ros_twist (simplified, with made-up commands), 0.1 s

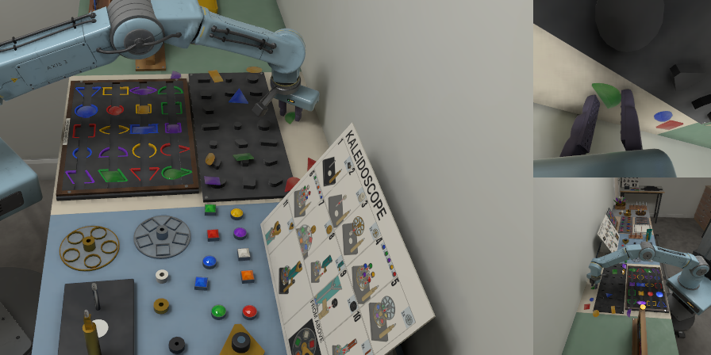R 719 -311 814, 22 7 -97, -31 95 0, 28. Base. Camera -188 -1061 1672, 56 48 -68, 71 -70 8

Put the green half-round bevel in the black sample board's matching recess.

twist: {linear: {x: 0.000, y: 0.000, z: 0.000}, angular: {x: 0.00, y: 0.00, z: 0.00}}
gripper: {position: 0.021}
cmd_vel: {linear: {x: 0.000, y: 0.000}, angular: {z: 0.00}}
